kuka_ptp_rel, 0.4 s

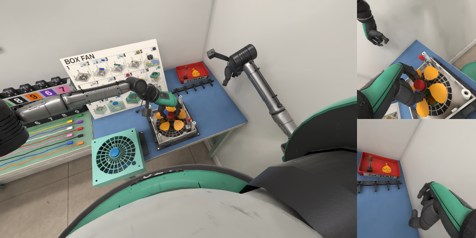R joints 10 33 -6 106 8 -83 47, 490 -363 966, 1 0 -100, 81 -59 0, 20, tips 17 22 106, 17 72 108, 6 43 75, -10 40 66, -21 39 60. L joints 68 22 -98 82 95 -41 -41, 412 -69 899, 0 0 -100, 3 100 0, 37, tips 15 -21 124, 23 -74 126, 6 -73 125, -10 -41 61, -22 -40 57. Torso joints 392. Base. Head -15 59. Camera 71 -17 1435, 49 -13 -86, -26 -97 0

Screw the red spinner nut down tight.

R: PTP_REL {A1 0.02, A2 0.03, A3 0.03, A4 0.29, A5 0.00, A6 -0.27, A7 0.02}
L: PTP_REL {A1 -5.42, A2 3.95, A3 3.20, A4 12.62, A5 -44.49, A6 -1.70, A7 60.43}
L: GRIP(36.6)
L: SET_ring({ring_x 0.2, ring_y 2.0, ring_z 5.3})
L: SET_little({little_x 0.4, little_y 0.2, little_z 1.0})
SET_torso({t1 -1.1})
